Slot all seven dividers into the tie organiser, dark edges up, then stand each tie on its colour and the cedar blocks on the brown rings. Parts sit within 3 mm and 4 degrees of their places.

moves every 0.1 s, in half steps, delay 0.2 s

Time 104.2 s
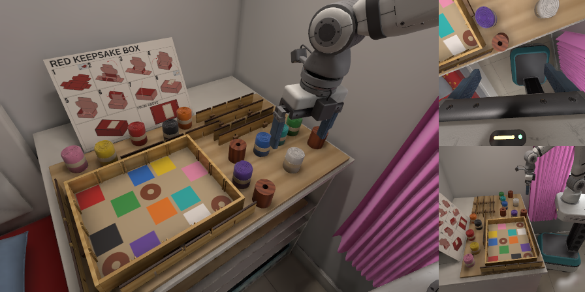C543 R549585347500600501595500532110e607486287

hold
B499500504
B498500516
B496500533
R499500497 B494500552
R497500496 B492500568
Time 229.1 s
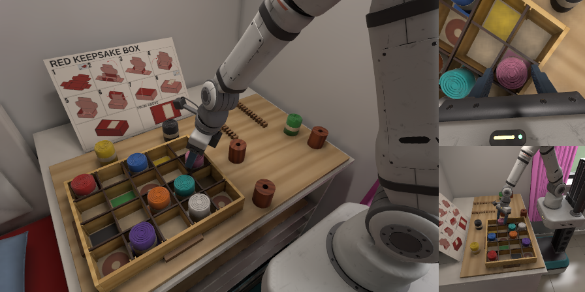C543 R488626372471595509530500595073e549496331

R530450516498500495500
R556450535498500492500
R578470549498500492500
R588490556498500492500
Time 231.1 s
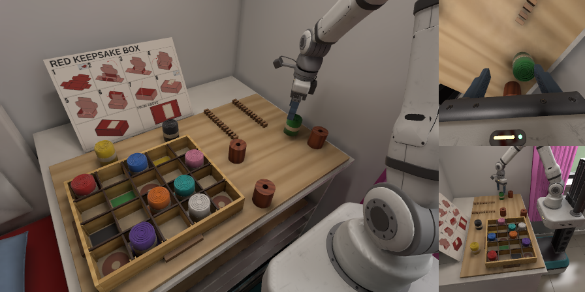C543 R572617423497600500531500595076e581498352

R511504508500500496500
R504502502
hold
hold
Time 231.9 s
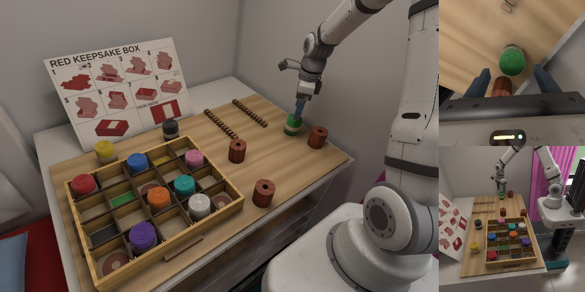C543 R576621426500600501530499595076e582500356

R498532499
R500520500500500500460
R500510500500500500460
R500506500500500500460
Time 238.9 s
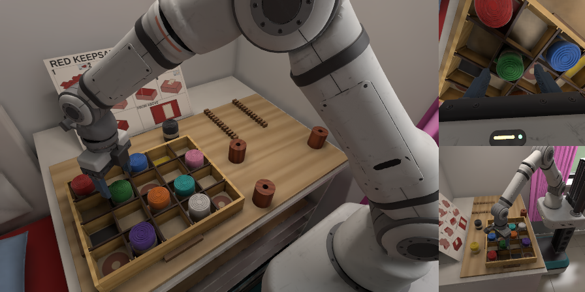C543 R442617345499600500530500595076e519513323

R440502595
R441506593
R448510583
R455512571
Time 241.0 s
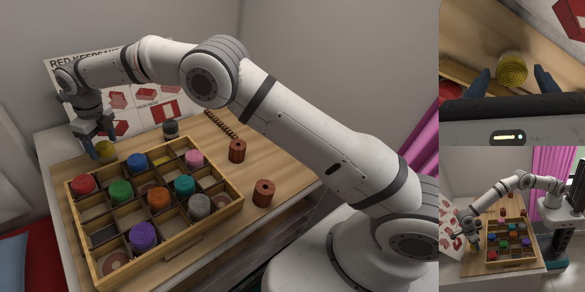C543 R421628379499600501531500595067e502545340

R501498498500500500460
R501498498500500500490
R500500500500500500490
R500500500500500500490
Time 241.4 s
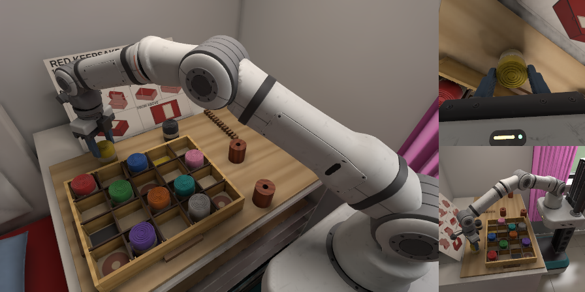C543 R421629379499600501531500595052e502544340

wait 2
R502480501
R503456499
R513428498
R529416497
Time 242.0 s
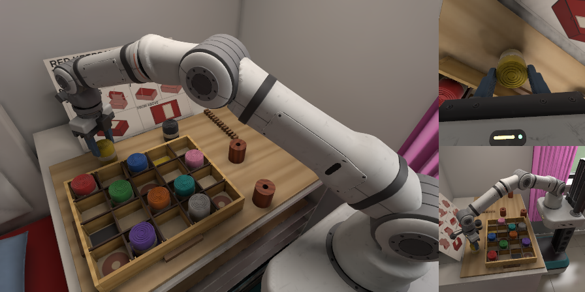C543 R421624379499600501531500595052e503543340

R556420498
R579438497
R593464496
R601484493
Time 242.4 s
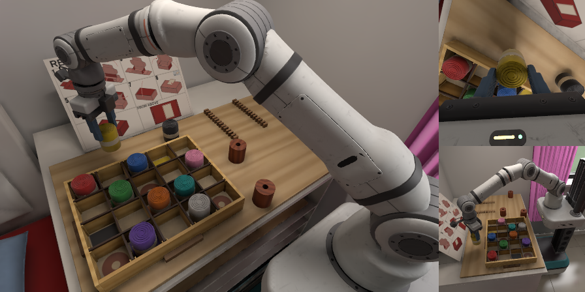C543 R432608378499600501531500595052e513526338

R606494493498500499500
R603498494
R589510495
R568522496
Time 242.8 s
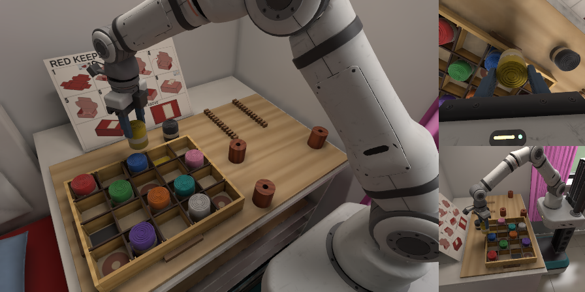C543 R454607377499600500531500595052e528509334

R538526498
R513522500
R500514500
hold
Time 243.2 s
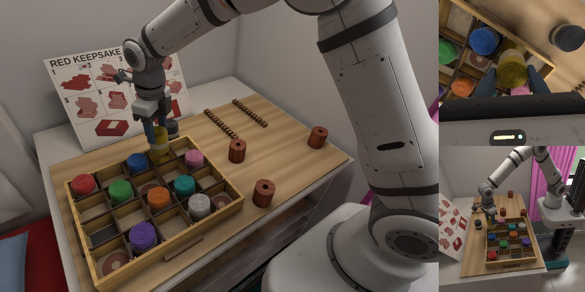C543 R464611376499600500531500595052e532506334

hold
hold
R500514500
R503530499500498500500
R503546499
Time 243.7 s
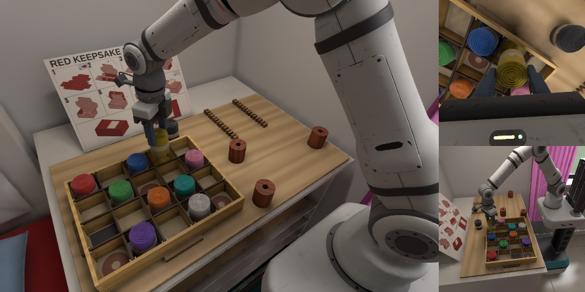C543 R463612376499600500531500595052e532507335

R500552500
R500546500
R500534500
R501524498
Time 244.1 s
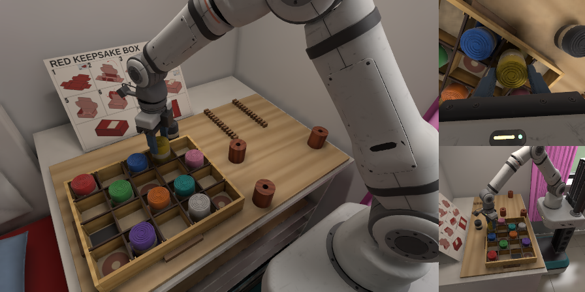C543 R464623376499600500530500595052e528510337

R500518500
hold
R500502500
hold
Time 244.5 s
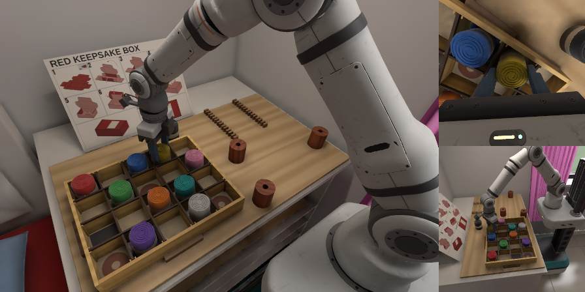C543 R464628376499600500530500595052e527512338

hold
R500500500500500500520
R500498500
R500494500
R500490500
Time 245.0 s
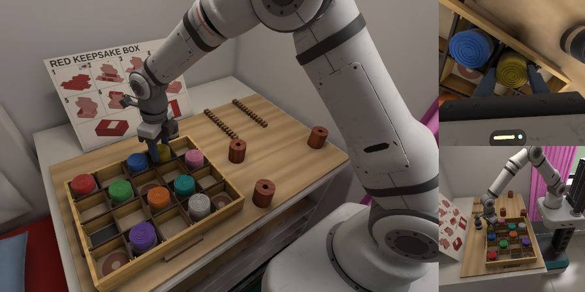C543 R464627376499600500530500595058e527512338

R500478500
R501464503
R502444517
R503432536500500500504
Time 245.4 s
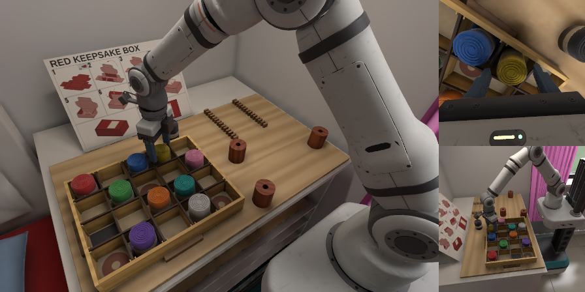C543 R464623376499600500530500595072e528510337

R503450563
R505478584
R505502596
R506510594
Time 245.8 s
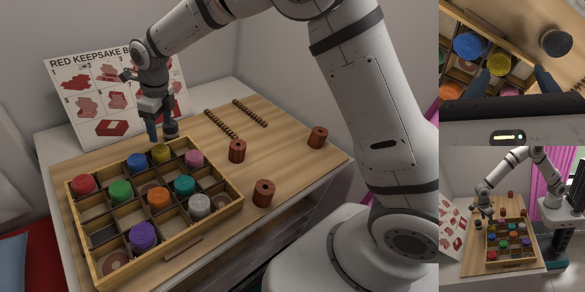C543 R465613389499600500530500595076e531510341

R505518580
R504522561
R503518540
R501512523
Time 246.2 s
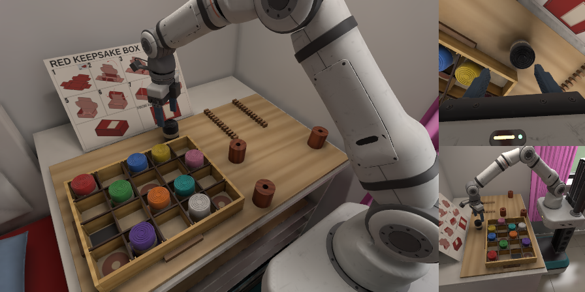C543 R466616406500600500530500595076e529518351

R501506510
hold
hold
hold
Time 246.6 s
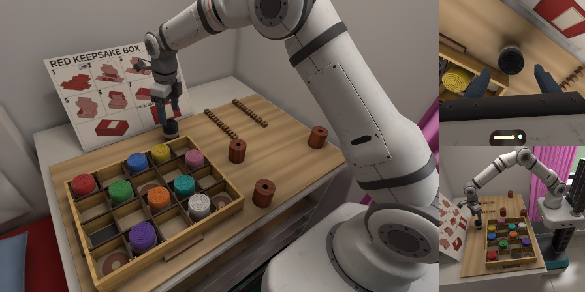C543 R466618409500600500530500595076e529520353

hold
R498514499
R497528496
R497538496
R501538498
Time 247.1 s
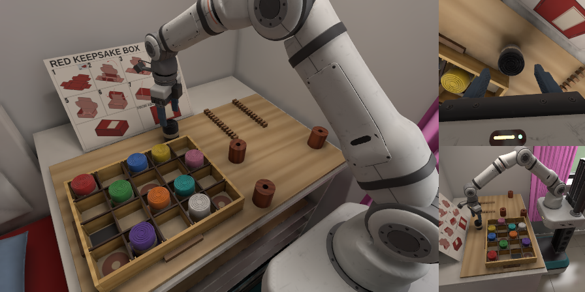C543 R466621409500600500530500595076e528521353

R502532501
R500522500499500502460
R500512500499500502460
R500506500500500500460
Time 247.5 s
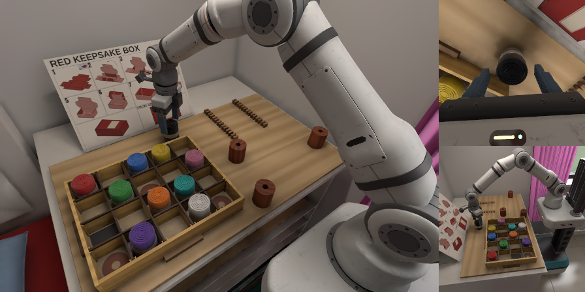C543 R466628409499600500530500595074e526523355

R500502500500500500460
R500500500500500500460
R500500500500500500490
R500500500500500500490
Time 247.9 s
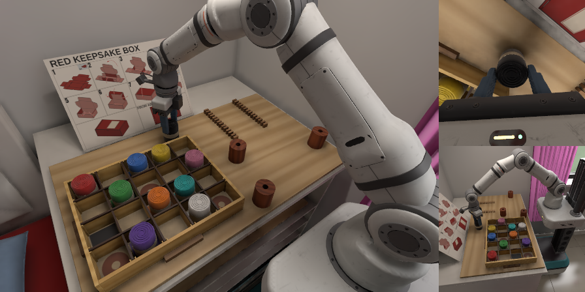C543 R466629409499600500530500595053e526524355

R500500500500500500490
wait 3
R501478498
R500454496
R497424485
R492410468
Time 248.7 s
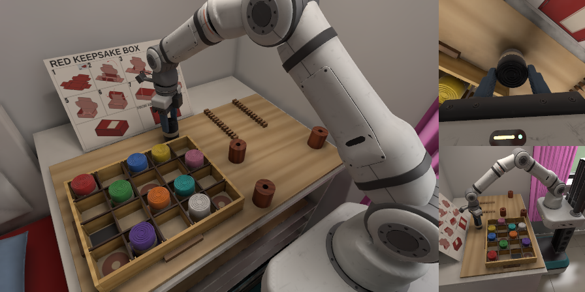C543 R466624409499600500530500595053e527522354

R485420440
R478442413
R474468400
R473488394
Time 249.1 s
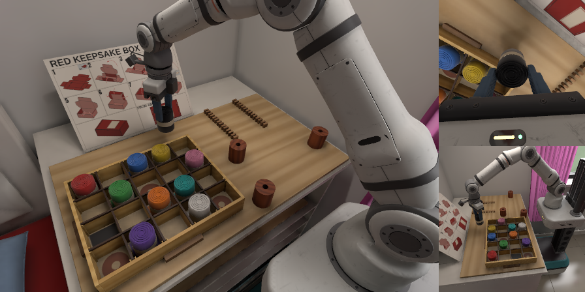C543 R462608396499600500530500595053e530512344

R473498394
R472500392
R472498392500500500500
R472500392
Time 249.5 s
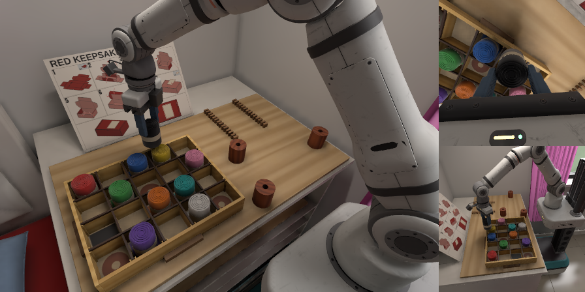C543 R456607373499600500530500595053e530507333

R474500393
R474500393
R472498392
R471498394
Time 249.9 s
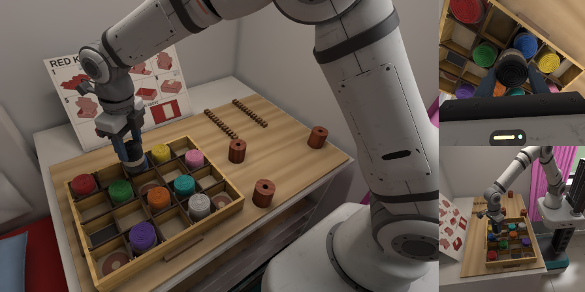C543 R450607350499600500530500595053e528505322

R473500394
R473502394
R476510405
R480520423
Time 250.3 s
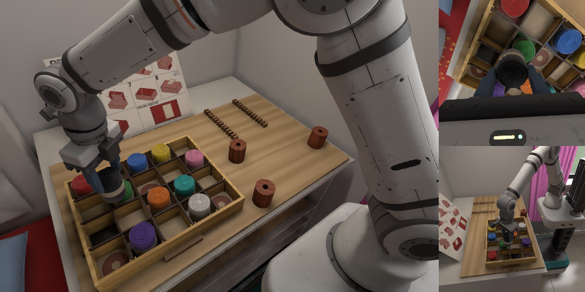C543 R443607327499600500530500595053e525505312

R489526453
R494524477
R499512493
hold
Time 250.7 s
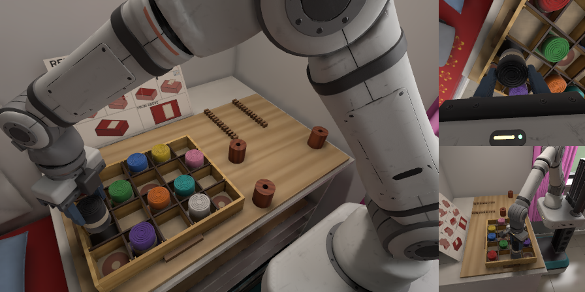C543 R440612315499600500530500595053e521508308

hold
hold
R500514500
R500532500501500498500
